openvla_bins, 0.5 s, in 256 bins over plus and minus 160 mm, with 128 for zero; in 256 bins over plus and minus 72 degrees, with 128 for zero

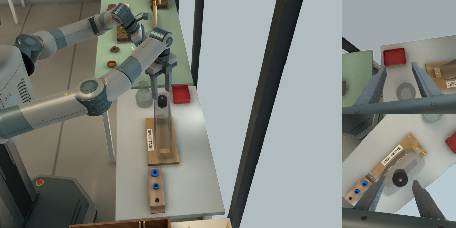R -39 -90 1493, -1 72 69, 72 -48 50, 64. L -74 -282 1696, 53 57 63, 10 69 -72, 60. Camera 1272, 1 -72 -69

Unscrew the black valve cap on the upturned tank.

129 148 150 128 145 145 127 128 128 128 128 128 128 119
